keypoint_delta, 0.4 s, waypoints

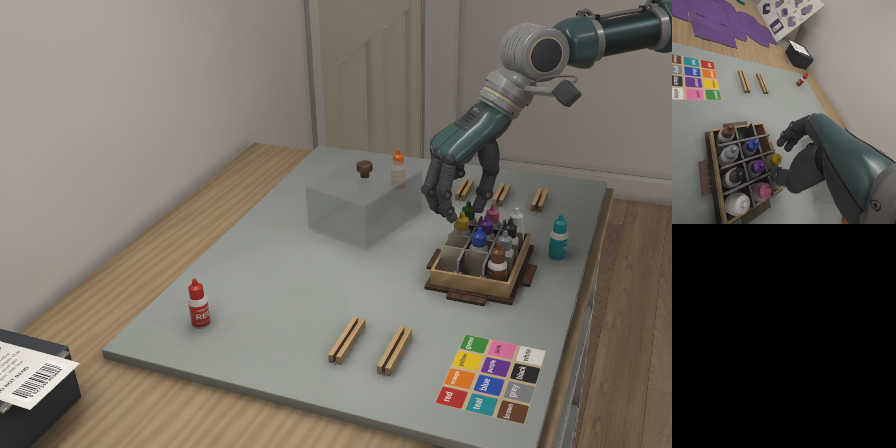R 149 501 937, -1 100 -5, -93 -3 -37, 30, tips 15 25 124, 24 70 125, 6 70 125, -10 41 60, -22 39 55. Base. Camera 596, -2 48 87, 100 5 0

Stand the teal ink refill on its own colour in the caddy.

R534472498504500504496500499t500499500i500501500m500501500r500500503l500499502 B500500500
